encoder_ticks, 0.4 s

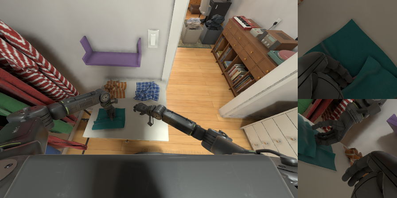R joints 22 20 -62 89 40 -26 -13, 434 88 887, 16 30 -94, 44 83 34, 30, tips 13 18 104, 18 61 105, 3 61 105, -11 61 103, -23 62 91. L joints 49 47 -84 81 74 -72 42, 399 272 864, -76 -9 -65, -64 -8 76, 30, tips 13 -18 104, 17 -60 105, 3 -61 105, -11 -61 102, -23 -63 92. Torso joints 888. Base. Head 0 57. Camera 131 18 1547, 53 -1 -85, 0 -100 1
2304,2279,1339,3063,2505,1750,1902,30,13,18,104,18,61,105,3,61,105,-11,61,103,-23,62,91,2607,2587,1095,2967,2887,1232,2524,30,13,-18,104,17,-60,105,3,-61,105,-11,-61,102,-23,-63,92,888,0,0,2048,2049,2700

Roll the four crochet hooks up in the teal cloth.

2304,2279,1339,3063,2505,1750,1901,31,13,18,105,18,61,105,3,61,105,-11,61,103,-23,63,91,2606,2613,1096,3015,2882,1225,2545,30,13,-18,104,17,-60,105,3,-61,105,-11,-60,102,-23,-63,91,888,0,0,2048,2049,2699
